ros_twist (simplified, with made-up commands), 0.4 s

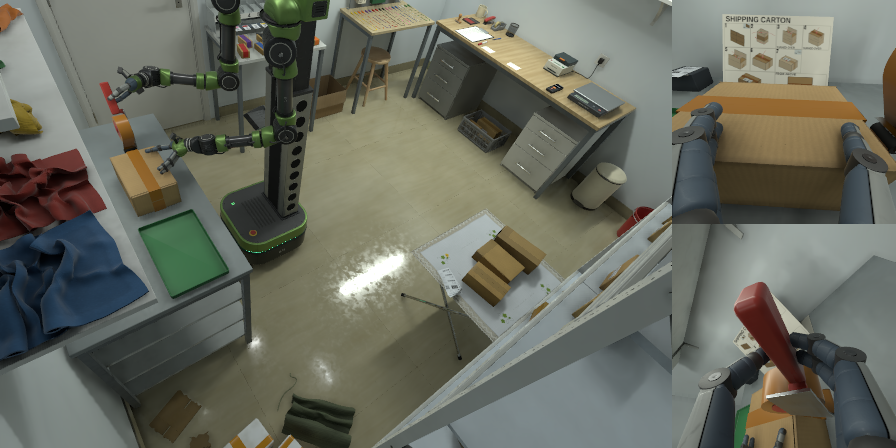R 614 -239 282, 93 27 -24, 1 -68 -73, 16, tips 0 -18 145, 12 13 144, -12 19 146. L 560 35 138, 98 5 -21, 3 -100 -7, 126, tips 0 74 146, 12 -74 147, -12 -76 146. Base. Camera 789 1366 1333, -47 -43 -77, -80 58 16

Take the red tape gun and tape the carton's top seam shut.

right_twist: {linear: {x: 0.007, y: -0.007, z: -0.005}, angular: {x: -0.06, y: -0.06, z: -0.02}}
right_gripper: {position: 0.001}
right_thumb: {thumb_x: 0.000, thumb_y: 0.000, thumb_z: 0.000}
right_index: {index_x: 0.000, index_y: 0.000, index_z: 0.000}
right_middle: {middle_x: 0.000, middle_y: 0.000, middle_z: 0.000}
left_twist: {linear: {x: 0.005, y: 0.005, z: 0.036}, angular: {x: 0.05, y: 0.00, z: -0.01}}
left_gripper: {position: 0.114}
left_thumb: {thumb_x: 0.000, thumb_y: -0.038, thumb_z: 0.001}
left_index: {index_x: 0.000, index_y: 0.029, index_z: -0.001}
left_middle: {middle_x: 0.000, middle_y: 0.023, middle_z: -0.003}
cmd_vel: {linear: {x: 0.000, y: 0.000}, angular: {z: -0.002}}
